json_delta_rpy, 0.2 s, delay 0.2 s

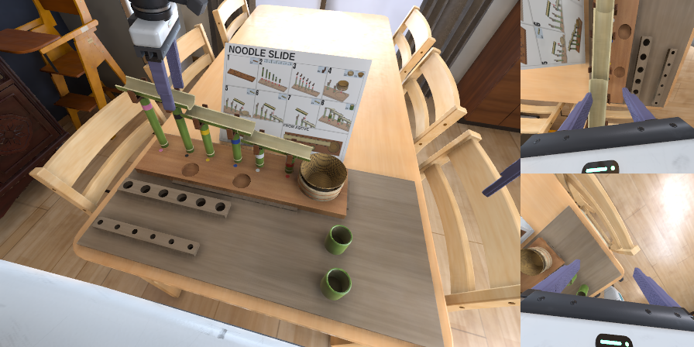R 389 -343 972, 0 0 -100, -72 -70 0, 128. L 565 334 965, 3 10 -99, -98 -20 -5, 72. Base. Head 14 52. Camera 143 18 1279, 60 15 -79, 24 -97 0

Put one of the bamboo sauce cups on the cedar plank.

{"left": {"position": {"x": -16.0, "y": -41.8, "z": -8.1}, "rotation": {"roll": -1.8, "pitch": -1.1, "yaw": 6.5}, "grip": 0.60}}
